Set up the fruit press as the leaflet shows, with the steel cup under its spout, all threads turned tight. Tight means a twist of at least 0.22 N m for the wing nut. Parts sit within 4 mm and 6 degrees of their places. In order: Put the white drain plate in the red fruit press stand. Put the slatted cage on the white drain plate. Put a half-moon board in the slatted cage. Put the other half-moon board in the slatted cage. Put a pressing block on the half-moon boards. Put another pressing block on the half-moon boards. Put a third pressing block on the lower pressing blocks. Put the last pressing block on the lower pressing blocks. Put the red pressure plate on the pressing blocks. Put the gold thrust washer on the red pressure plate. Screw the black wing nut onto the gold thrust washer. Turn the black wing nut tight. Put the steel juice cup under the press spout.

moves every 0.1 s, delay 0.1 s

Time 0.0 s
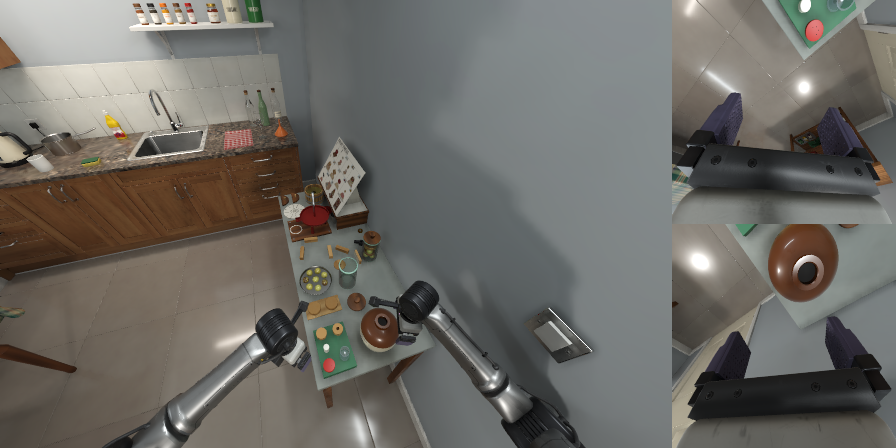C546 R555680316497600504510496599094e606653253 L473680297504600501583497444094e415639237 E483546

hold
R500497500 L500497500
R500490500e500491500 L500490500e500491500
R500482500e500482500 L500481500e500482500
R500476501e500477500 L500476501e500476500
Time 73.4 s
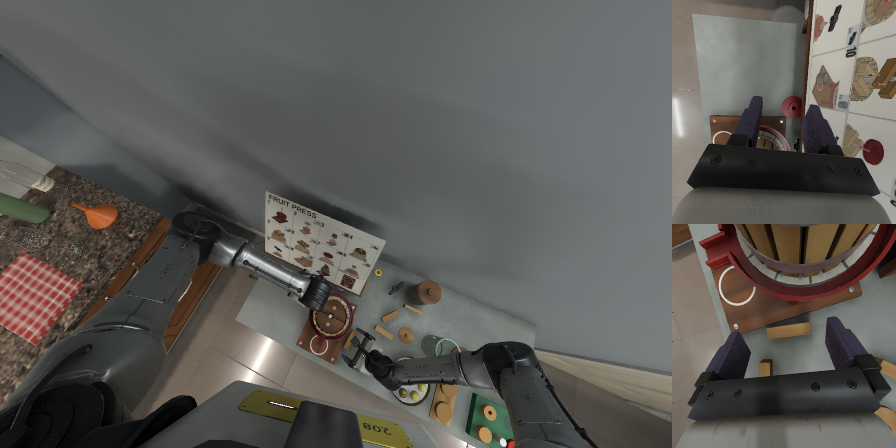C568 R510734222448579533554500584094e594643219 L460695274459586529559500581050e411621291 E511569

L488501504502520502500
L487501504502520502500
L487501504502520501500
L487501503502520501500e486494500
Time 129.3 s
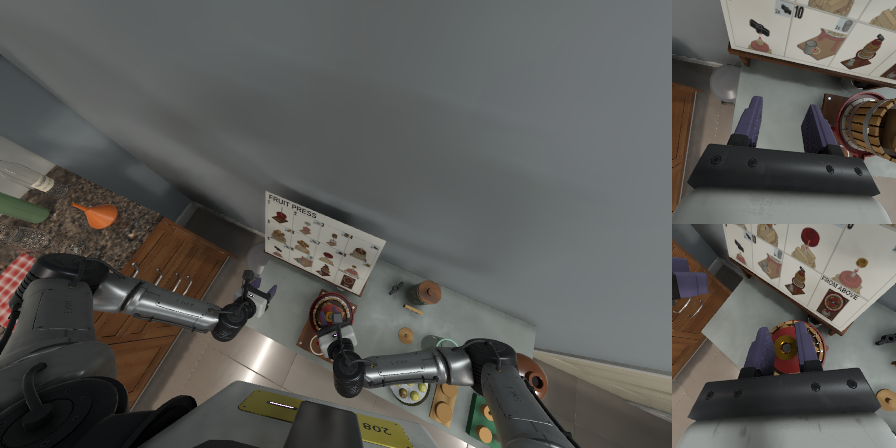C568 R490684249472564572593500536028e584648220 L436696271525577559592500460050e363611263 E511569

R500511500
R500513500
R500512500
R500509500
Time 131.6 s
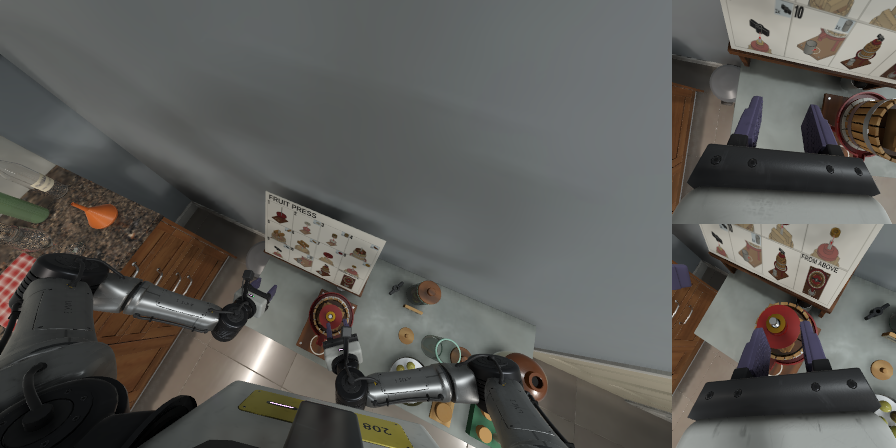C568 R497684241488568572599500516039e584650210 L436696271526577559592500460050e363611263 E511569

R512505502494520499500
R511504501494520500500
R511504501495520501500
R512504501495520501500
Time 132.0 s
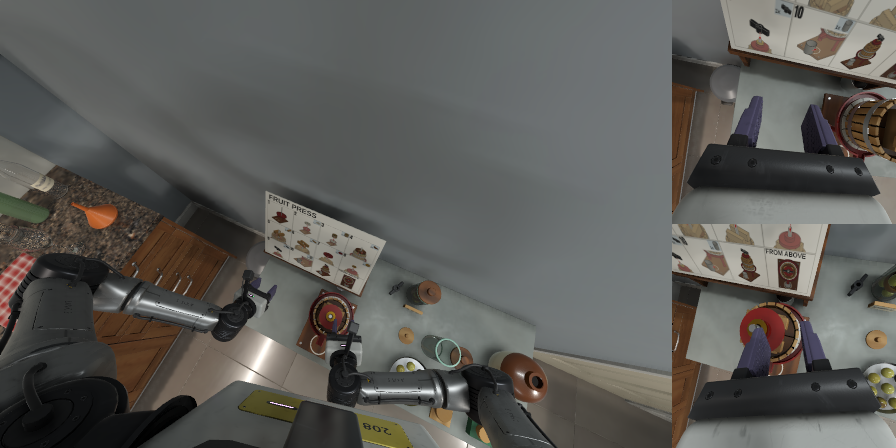C568 R502686242508574566599500487039e579653204 L436696271525577559592500460050e363611263 E511569

R512504501495520501500
R511504501495520501500
R511504500495520502500
R511504500495520503500
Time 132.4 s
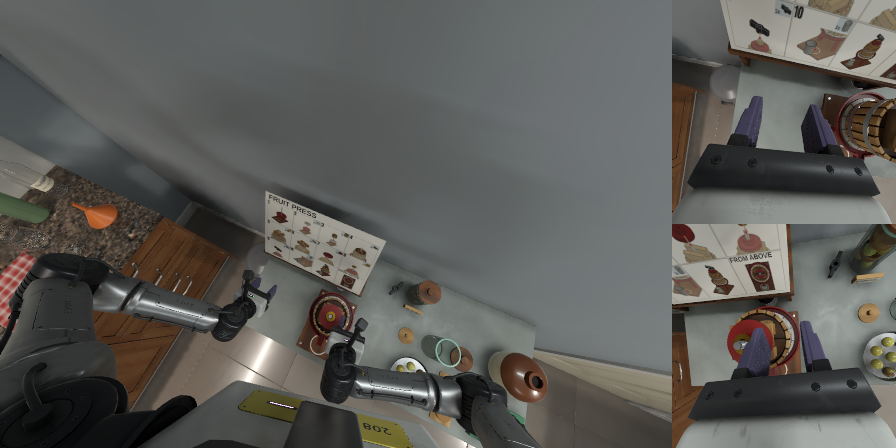C568 R507688242525579556591500459039e575655200 L436696271525577559592500460050e363611263 E511569

R511504500495520503500
R510504500496520503500
R510504500496519503500e488503479
R510504500496519504500e482503469
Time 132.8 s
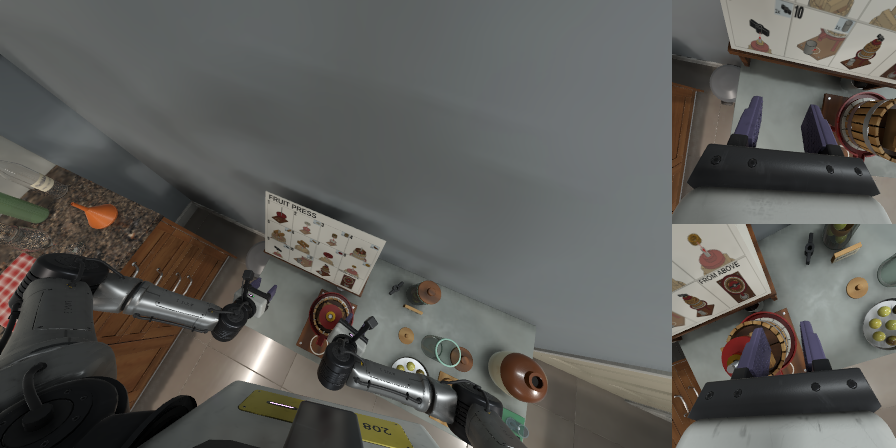C568 R511689242535584542576500435039e571656194 L436696271525577559592500460050e363611263 E511569

R510504499496520504500e477503464
R510504500497520504500e474502465
R510504501497520504500e471500467
R509504500497519505500e468498469
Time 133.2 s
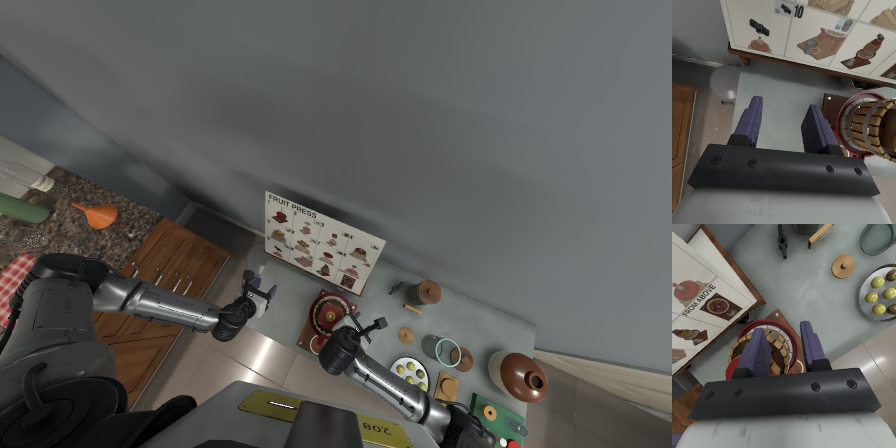C568 R516691242540588526555500416039e561656179 L436696271525577559592500460050e363611263 E511569

R509504500498519505500e471498476
R509504500499520505500e479499485
R510503501499520504500e485499493
R509503501499520505500
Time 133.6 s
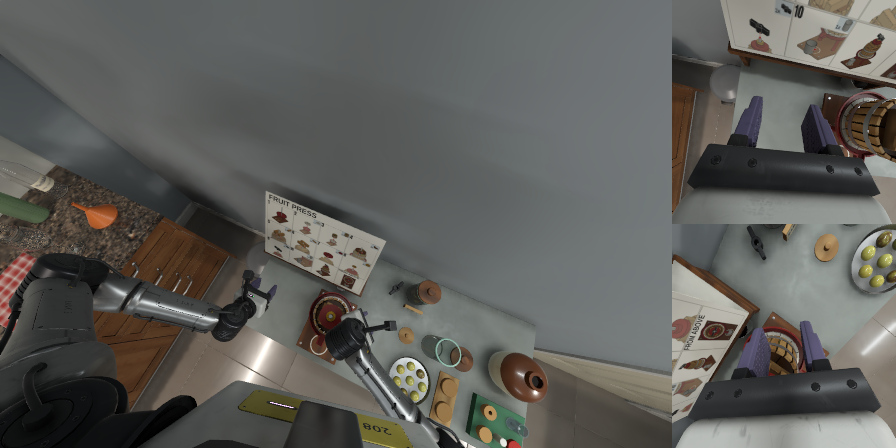C568 R519693242538592512529500404039e551656172 L436696271525577559592500460050e363611263 E511569

R508504501499519505500
R508504500499519506500
R508504501500520505500
R508504502500520505500
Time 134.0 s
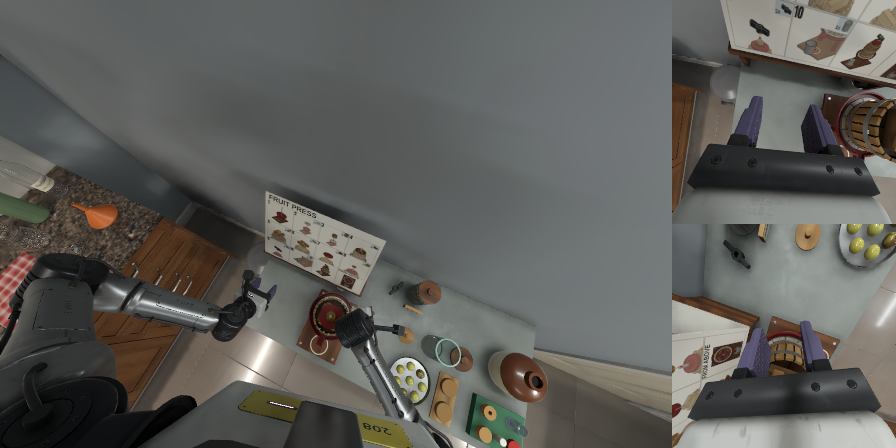C568 R523695242533594500501500400039e546655170 L436696271525577559592500460050e363611263 E511569

R508505502501520505500
R509507503501519506500
R509509504502519506500
R509510507502520505500
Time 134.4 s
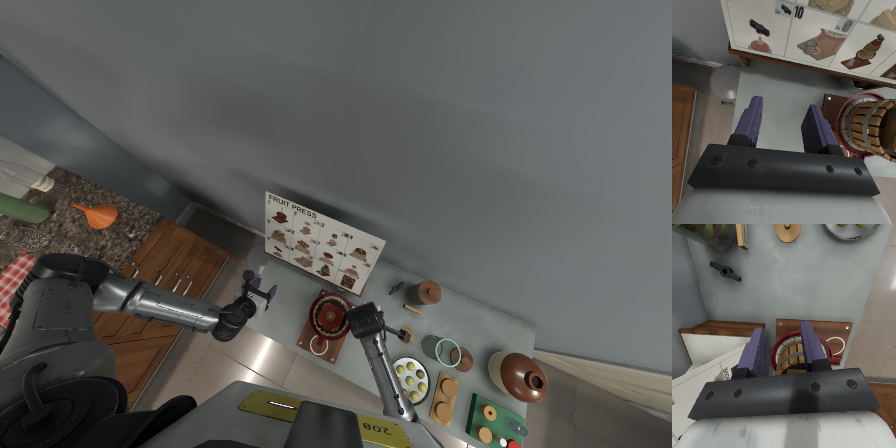C568 R527698244523597493470500405039e541655169 L436697271525577559592500460050e363611263 E511569

R509511508502520504500
R509512509502520505500
R510512509503519505500
R510513509504519504500
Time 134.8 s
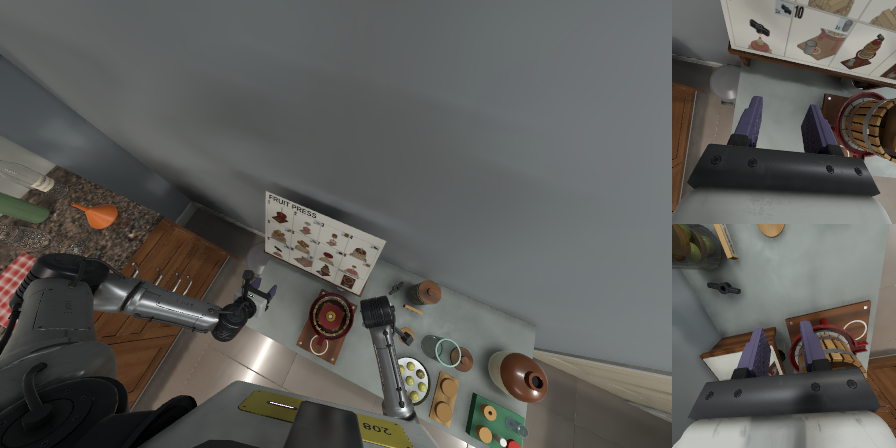C568 R530702247515598490446499416039e536655171 L436696271525577559592500460050e363611263 E511569

R509513509504520504500
R509513509504520504500
R510512510504520504500e494501506
R510513510504519503500
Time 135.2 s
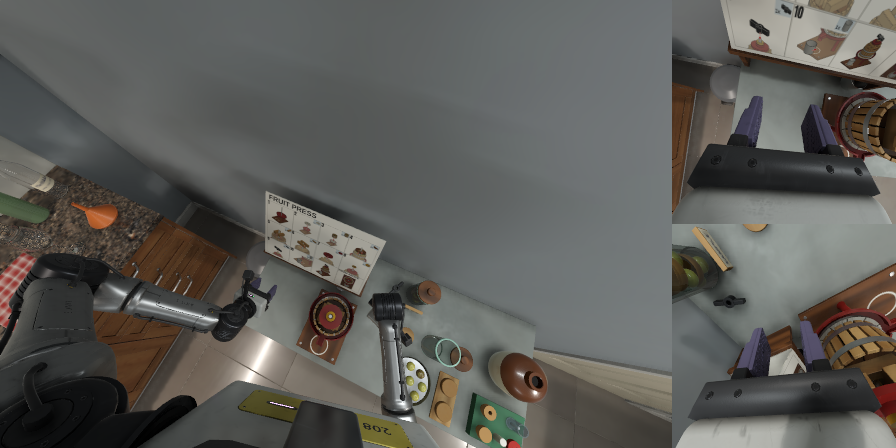C568 R534707250506600493425500434039e532655173 L436696271525577559592500460050e363611263 E511569

R510513510505519503500
R510513510505520503500
R508509508504516502500
R504504504
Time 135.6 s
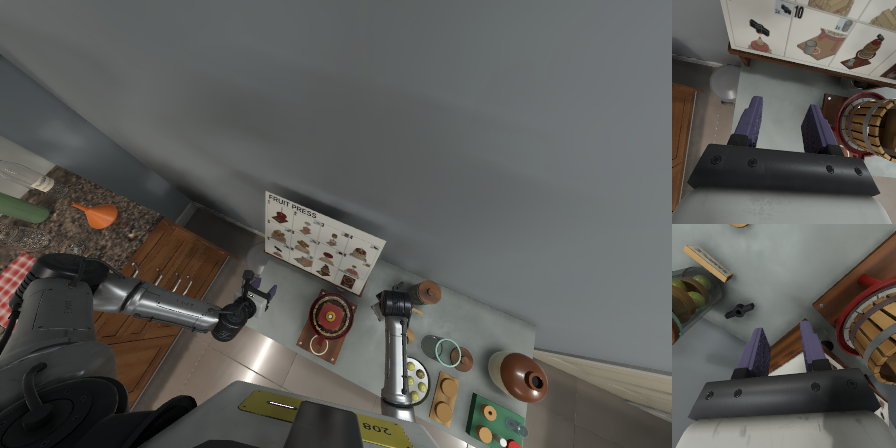C568 R539713255500600498409500458039e529655175 L436696271525577559592500460050e363611263 E511569

hold
hold
hold
R505505504502508500500
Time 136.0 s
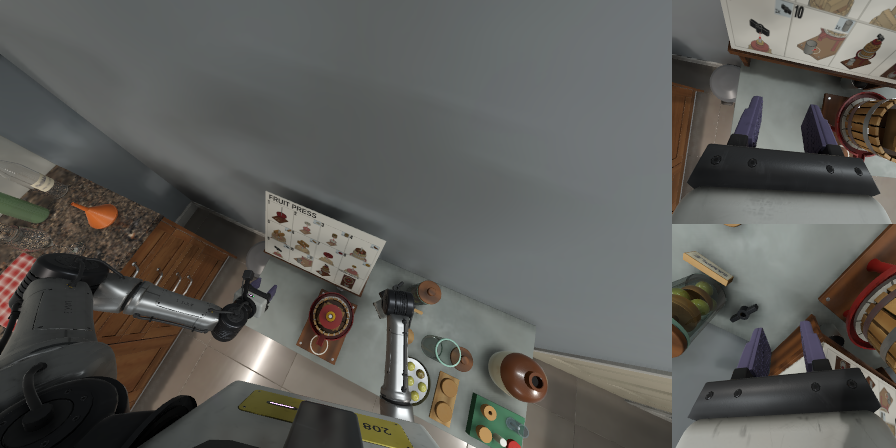C568 R539713255500600499408500461039e529655175 L436696271525577559592500460050e363611263 E511569

R509511508504516501500
R511513511506520502500
R510512511506520501500e498501506
R510512510506520501500e505502504
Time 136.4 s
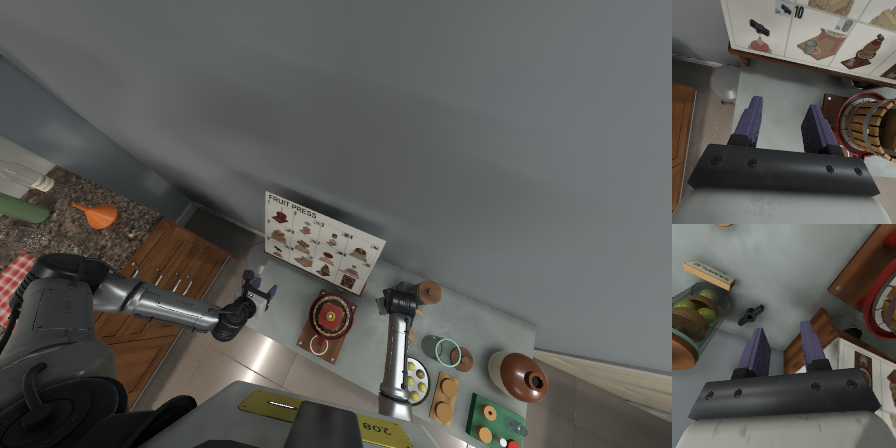C568 R542717258499600505402500482039e526655178 L436696271525577559592500460050e363611263 E511569

R512513510506520500500e503501505
R512513510506520500500e500501506
R511513510505519500500e504502506
R512512510505519499500e503502507
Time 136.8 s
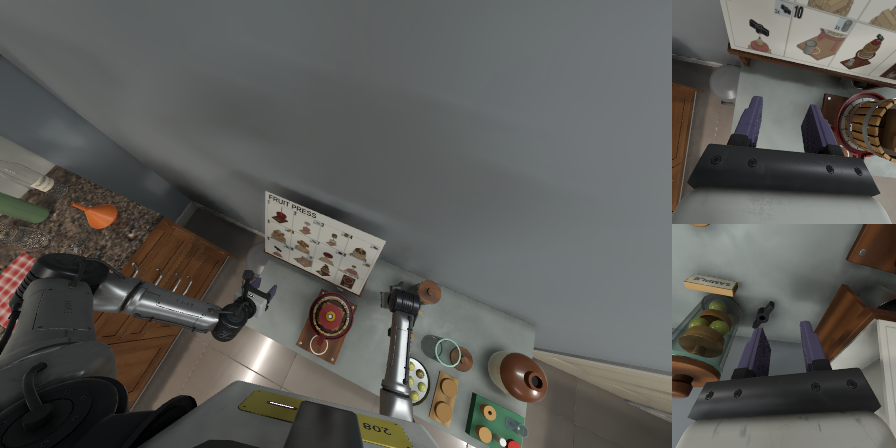C569 R550725265501599513401500511039e531658182 L439699273526577559592500460050e366613265 E511569

R513512510506520498500e498501508
R511512510506520498500e501501507
R511513509505520498500e503502508
R513512510505519497500
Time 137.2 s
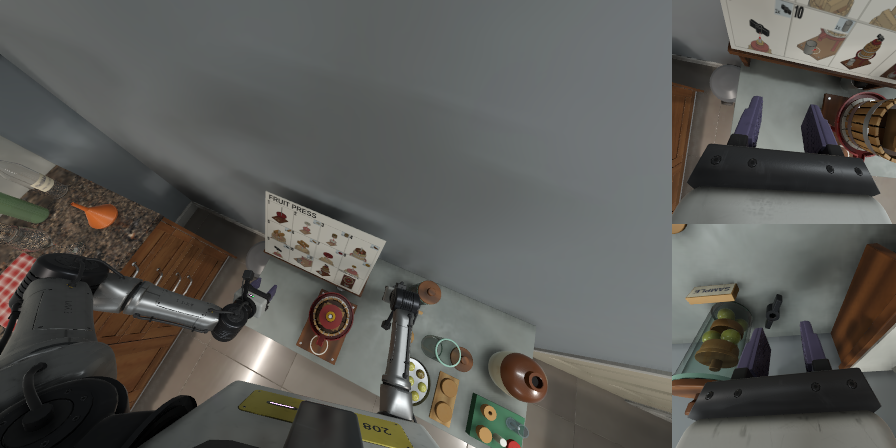C568 R552728267508598519407500538039e529656183 L436696271525577559592500461050e363611263 E511569

R512512510505519497500e498501512
R510512509505520497500e501501512
R512512509504520497500e500501513
R511510508504517497500e501501512
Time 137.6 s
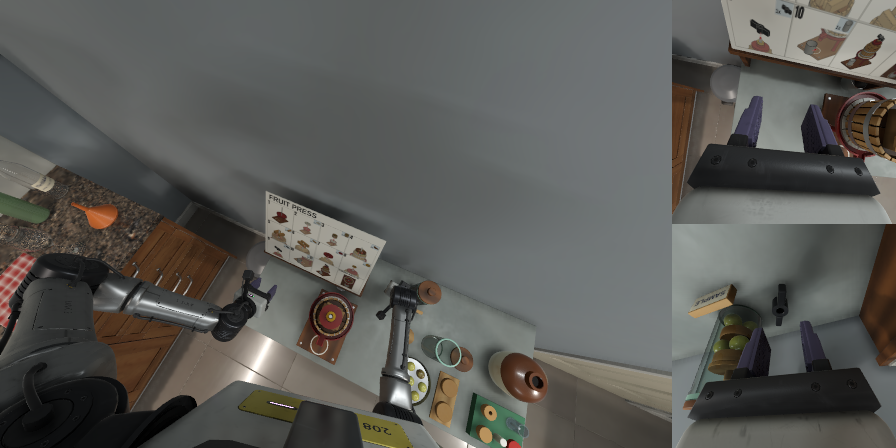C568 R557733271518596522422500562039e528657189 L436696271525577559592500460050e363611263 E511569

R508508507503513497500e504502509
R506506504502509498500e504501506
R504504502501506499500
R502502501
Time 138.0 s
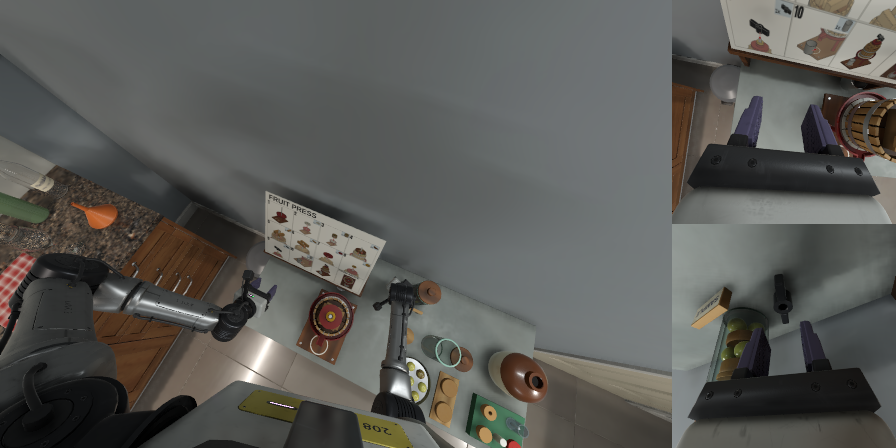C568 R560736273526594522435500576039e529657192 L436696271525577559592500460050e363611263 E511569

R501501501500502500500
hold
hold
hold
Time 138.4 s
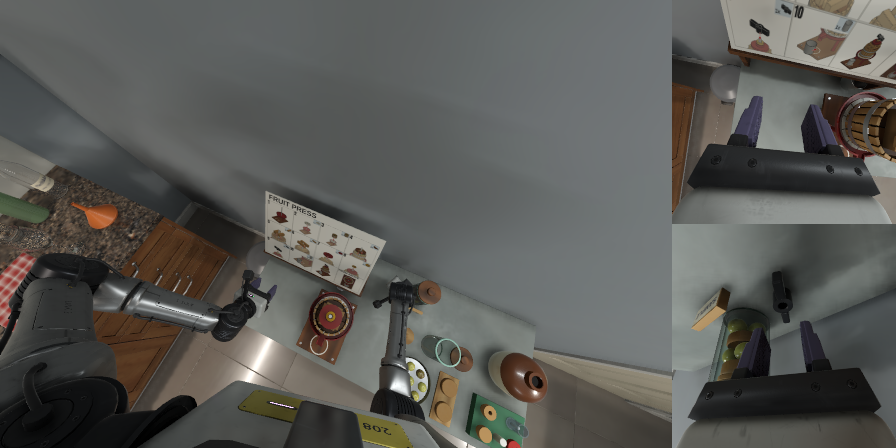C568 R561737273526594522436500577039e529657193 L436696271525577559592500460050e363611263 E511569

R500510500500501500500
R500520501
R500527502500502499500
R500528502
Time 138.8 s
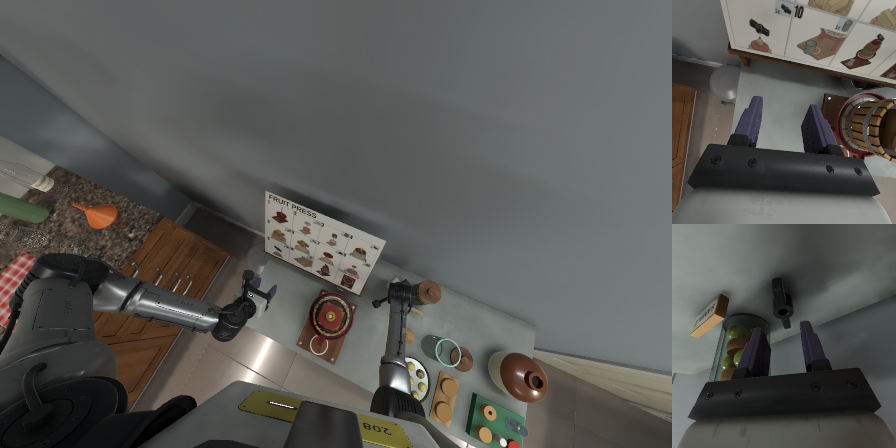C568 R561742274526594521437500577039e530657197 L436696271525577559592500460050e363611263 E511569

R500525501
R500520500
R501511499
R500504499
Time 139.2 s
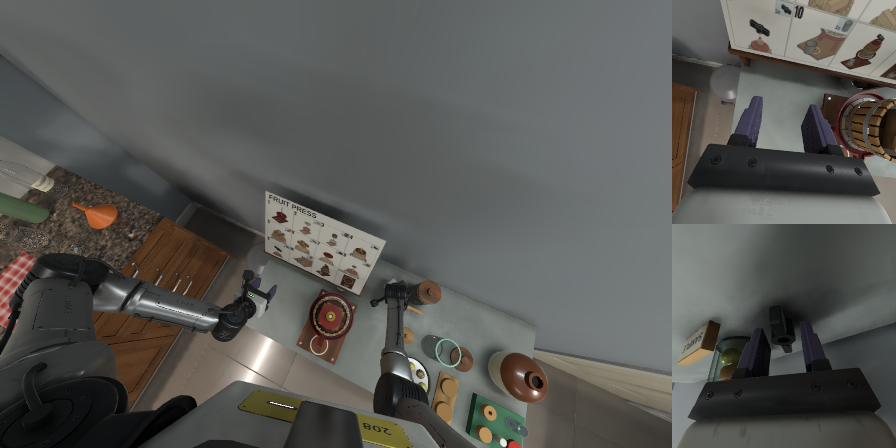C568 R561752274527594521438501578039e533658202 L436696271525577559592500460050e363611263 E511569

hold
R500500500500500501461
hold
hold
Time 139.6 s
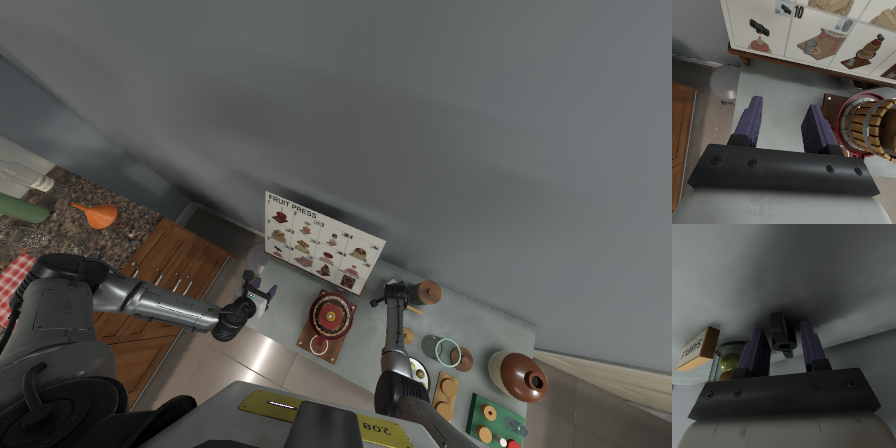C568 R561752274527594521438500578039e533658202 L436696271525577559592500460050e363611263 E511569

hold
hold
hold
hold
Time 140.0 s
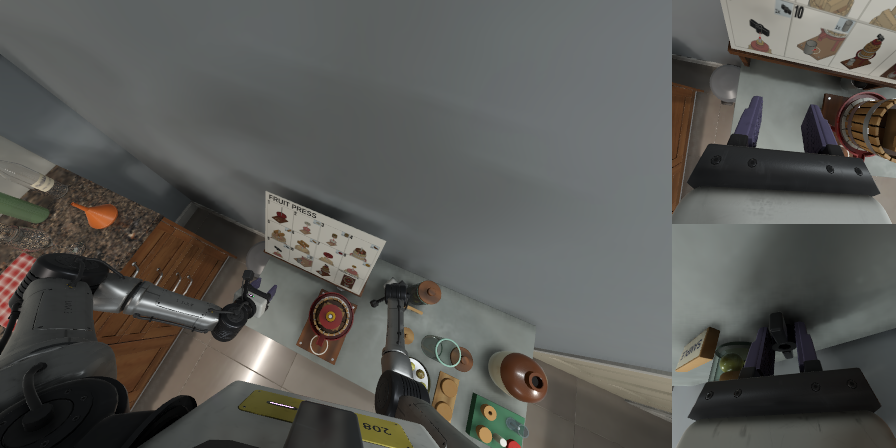C568 R561752274526594521438500578027e533658202 L436696271525577559592500460050e363611263 E511569

hold
R499488497
R498476493
R494466487500497499500
R490462485501493499500
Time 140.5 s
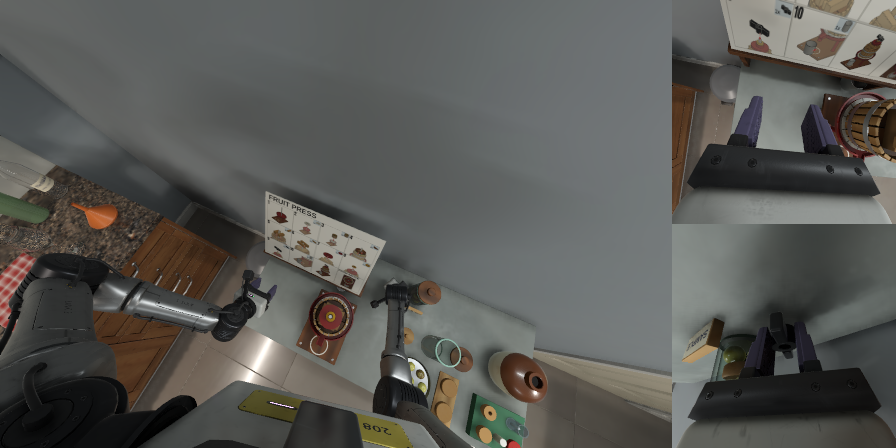C568 R560746272526594521437500578027e529657194 L436696271525577559592500460050e363611263 E511569

R483465487500488500500
R479472491500483500500
R477476495500480500500
R477477495500479500500e509497475
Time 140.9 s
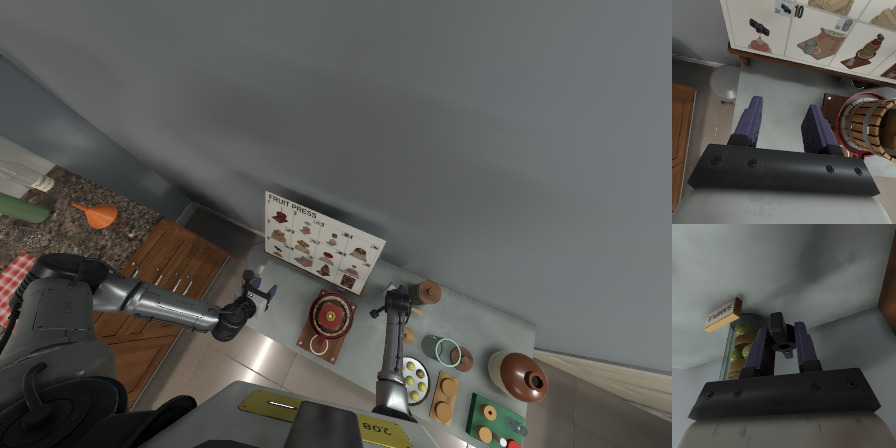C568 R553732267522594526424500564027e527656181 L436696271525577559592500460050e363611263 E511569

R477477494500480500500e511497476
R477477494500480500500e510497478
R476477494500480500500
R476477494500480500500
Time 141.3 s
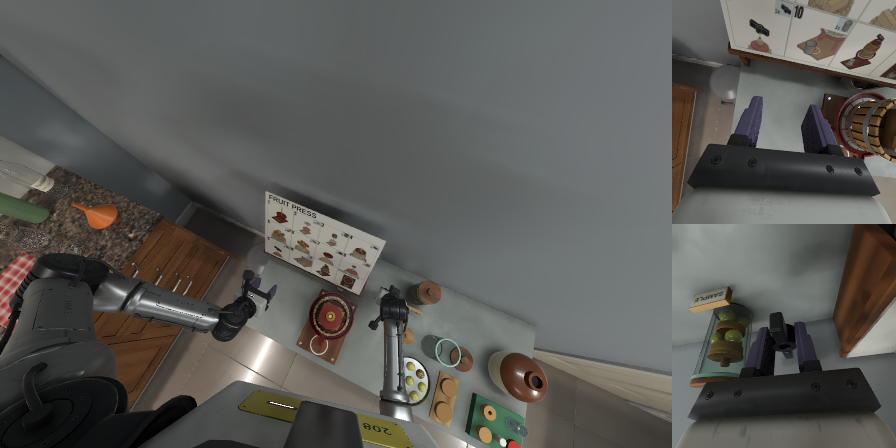C568 R543723265514594531408500540027e531654172 L436697271526577559592500460050e363611263 E511569

R477477494500480500500
R477477494500480501500
R477477494500480500500
R477477494500480500500
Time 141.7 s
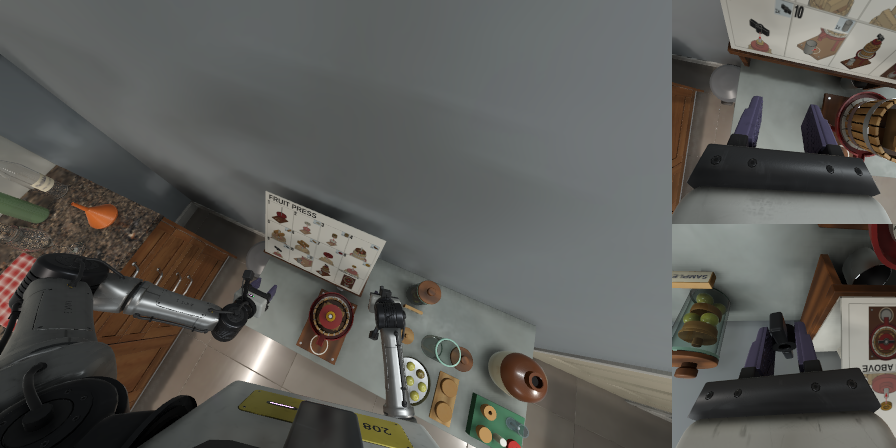C568 R533713262504594534401500512027e536653166 L436696271526577559592500460050e363611263 E511569

R476477494500480500500
R477477493500480500500
R476477493500480501500
R477477493500480501500
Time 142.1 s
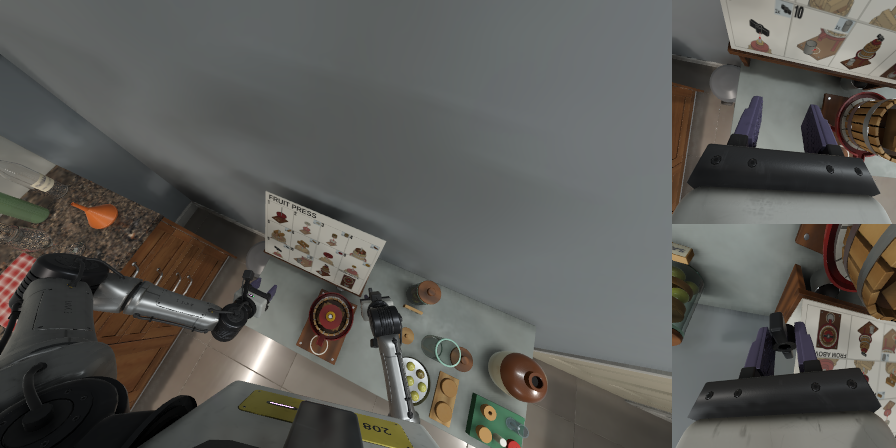C568 R524703259495594534401501483027e541653163 L436696271525577559592500460050e363611263 E511569

R477477494500480500500
R477477493500480500500
R476479493500480500500
R477480493500480500500
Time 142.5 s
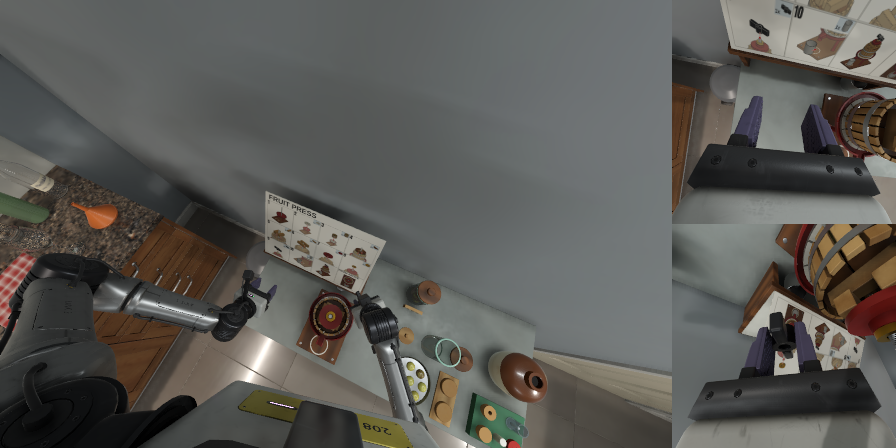C568 R514694256485594531410500456027e546654164 L436696271525577559592500460050e363611263 E511569

R477482493500480500500
R477484493500480500500
R477487493499480500500
R477489493499480500500
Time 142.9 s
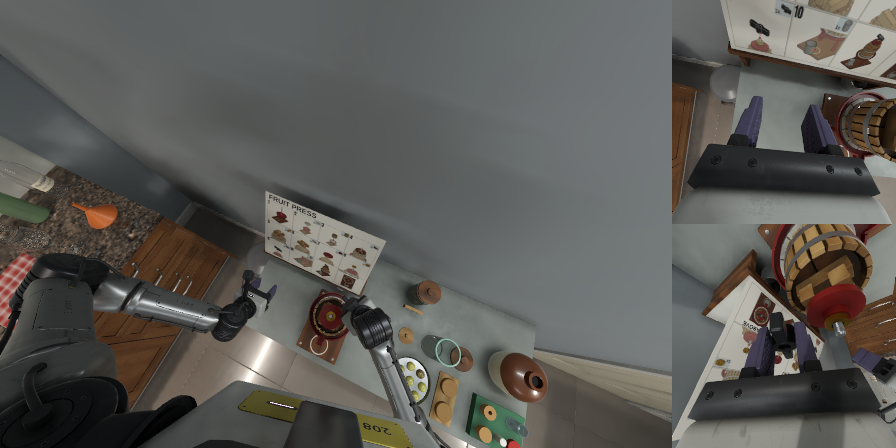C568 R504687253477594525427501432027e549655169 L436696271525577559592500460050e363611263 E511569

R477490493500480501500
R478491493500481501500
R482492494500484500500
R487494496500488500500
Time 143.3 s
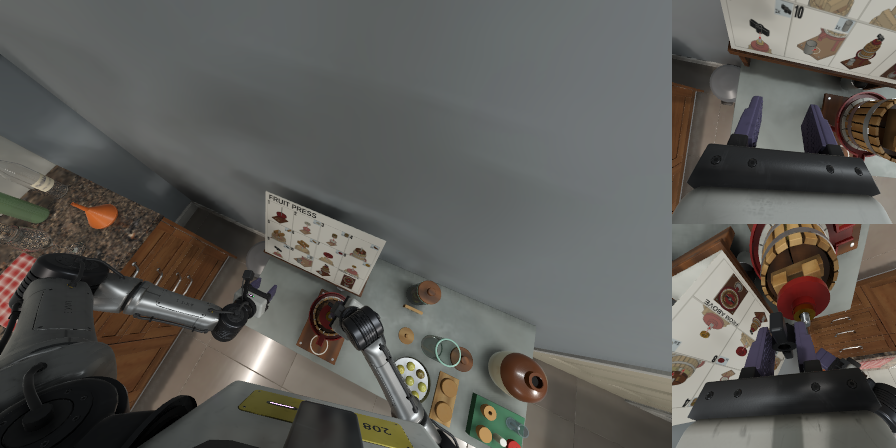C568 R495683250471594518449500414027e551656175 L436696271525577559592500460050e363611263 E511569

R491496497500492500500
R495499498500495500500
R497501499
R499502499
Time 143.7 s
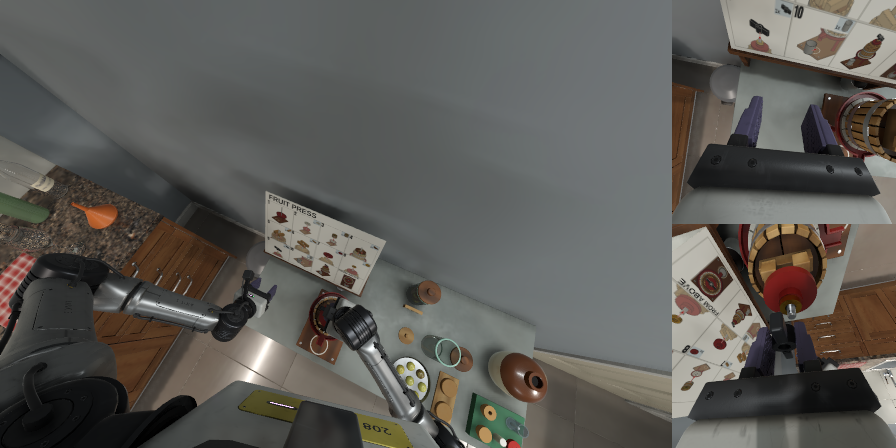C568 R492682249469594514458500409027e551657177 L436696271525577559592500460050e363611263 E511569

R500502500
hold
hold
R500500500
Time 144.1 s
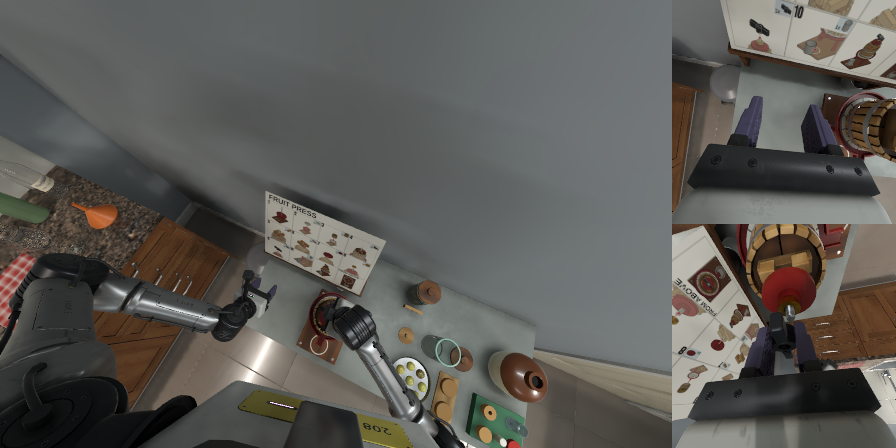C568 R492683249469594514458500409027e551657177 L436696271525577559592500460050e363611263 E511569

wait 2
R498502496
R496505493
R496507493
R498508496
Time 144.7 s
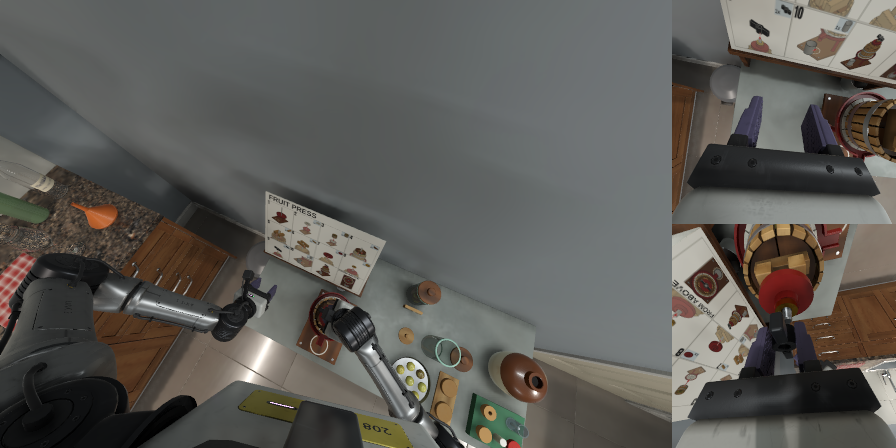C568 R491684247469594514458500409027e551656175 L436696271525577559592500460050e363611263 E511569

R500508499500499501500
R500507500
R500507500500500500500
R500508500500502500500
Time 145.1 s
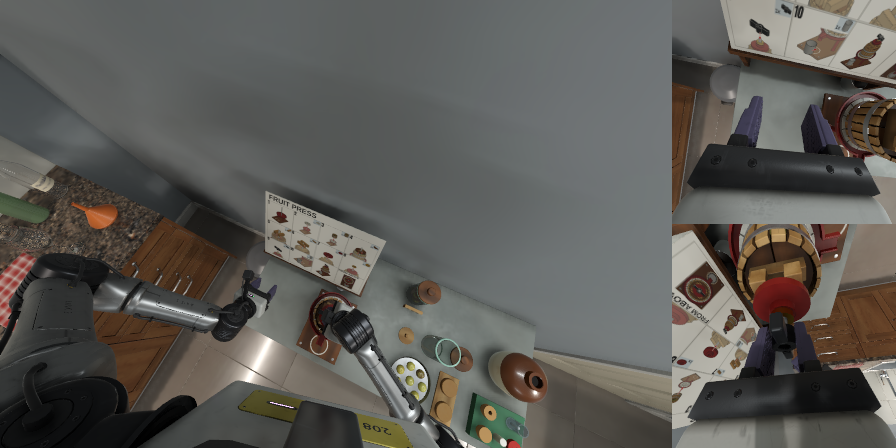C568 R490687247469594514459500409027e552656174 L436696271525577559592500460050e363611263 E511569

R500505500500508500500
R500503500500515500500
R500503500500519500500
R500503500500520500500
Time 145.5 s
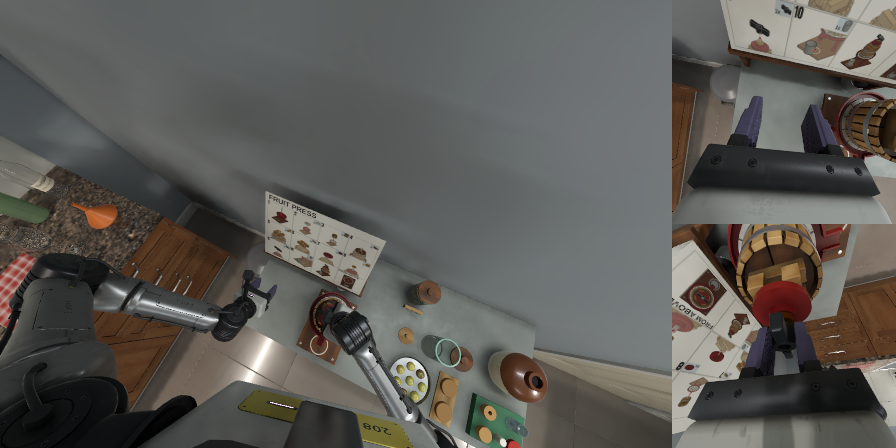C568 R490689247471594519446500416027e548655170 L436697271525577559592500460050e363611263 E511569

R500503499500520500500
R500503499500521500500
R500503499499521500500
R500503499499520500500e474492484
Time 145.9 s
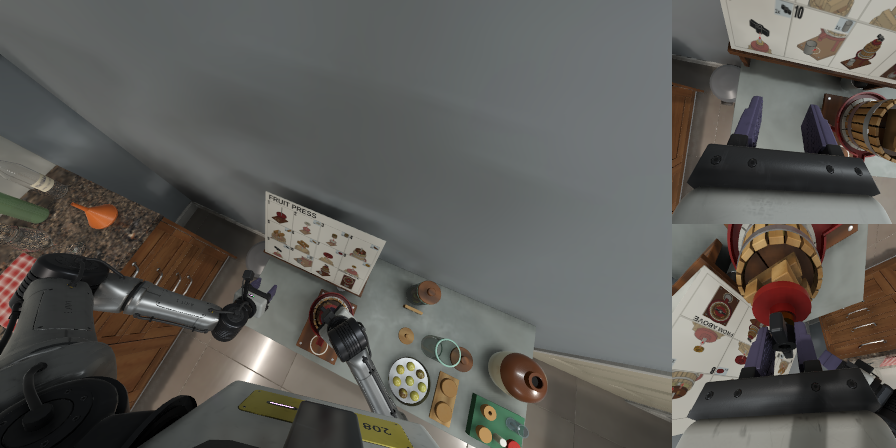C568 R490689247477594526424500435027e539653163 L436697271525577559592500460050e363611263 E511569

R500503499500520500500
R500503499499520500500
R500503499499520500500
R500503499499520500500
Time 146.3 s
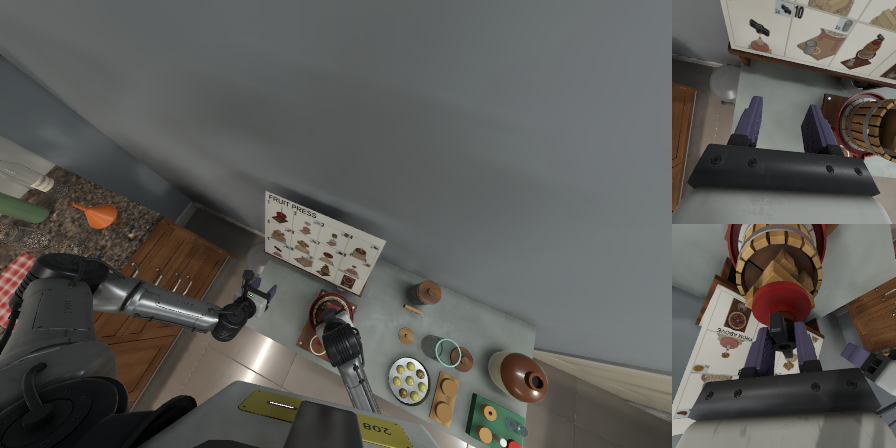C568 R490688247485594532409500458027e529649157 L436696271525577559592500460050e363611263 E511569

R500503499499520500500
R500503499499520500500e484493495
R500503499499520500500e492497499
R500503499499520500500e497500502
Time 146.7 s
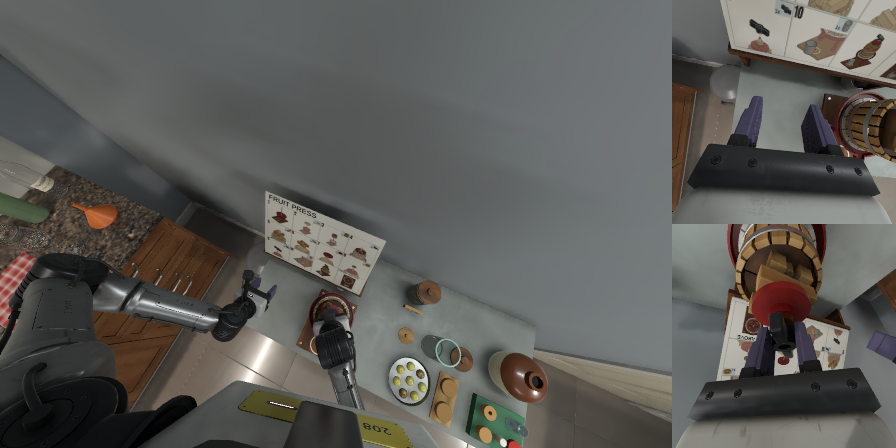C568 R490688247495594534401500485027e522646155 L436696271525577559592500461050e363611263 E511569

R500503499499521500500e497500503
R500502498499520500500e498501505
R500502498499520500500e501504507
R500502498499520500500e503506509
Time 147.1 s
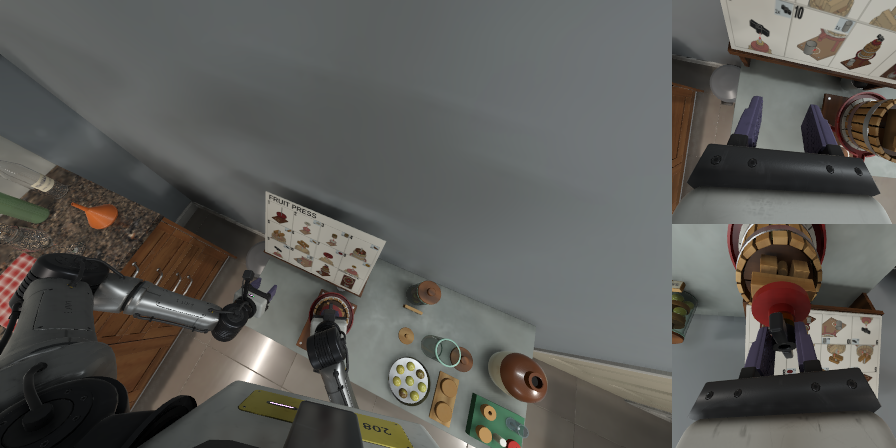C568 R491689247505594535401500514027e521647156 L436697271525577559592500460050e363611263 E511569

R499502498499521500500e500504508
R499502498499519500500e500503509
R499502498499512501500
hold
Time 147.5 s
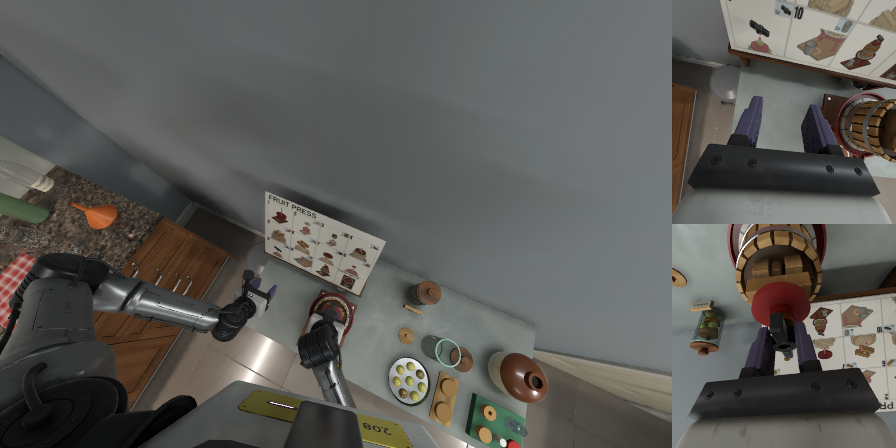C568 R491689247514594532408500540027e522648159 L436696271525577559592500460050e363611263 E511569

hold
hold
R500502499499500500510
R500500499499500500509
R500494499497500502500e499502503
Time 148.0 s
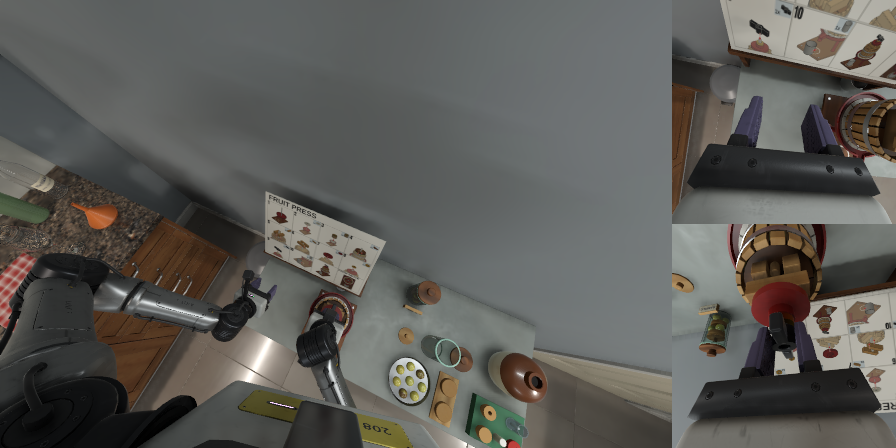C568 R491689247515594532409500541027e521648160 L436697271525577559592500460050e363611263 E511569

R499489499494500503500e502505508
R499489499490500504500e504508516
R500494501487500506500e503508521
R500496501485500507500e498507521
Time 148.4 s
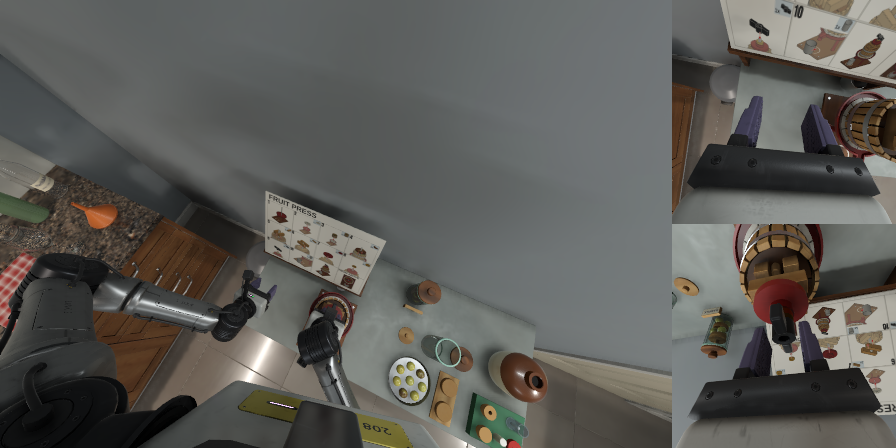C568 R490685246510597522409500541036e523650165 L436696271525577559592500460050e363611263 E511569

R500496501485500507500e497506521
R500497500487500506500e500505518
R502498500491500504464e503504514
R510499496495500502500
